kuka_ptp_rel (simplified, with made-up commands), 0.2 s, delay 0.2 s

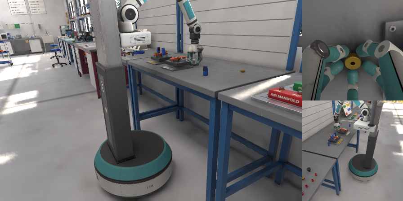R joints 3 45 108 1 27 -124, 557 -27 837, 0 0 -100, -50 87 0, 31, tips 0 -23 147, 22 -8 147, 14 20 146, -14 19 146, -22 -8 147. Torso joints 741. Base. Camera -394 -1323 1150, 37 86 -35, 91 -42 -6

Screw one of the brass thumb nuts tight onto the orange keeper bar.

GRIP(7.7)
SET_thumb({thumb_x 0.0, thumb_y 2.6, thumb_z -0.1})
SET_index({index_x -2.7, index_y 1.1, index_z 0.2})
SET_middle({middle_x -2.8, middle_y -3.2, middle_z 0.1})
SET_ring({ring_x 1.6, ring_y -2.2, ring_z 0.2})
SET_little({little_x 2.8, little_y 1.1, little_z 0.2})
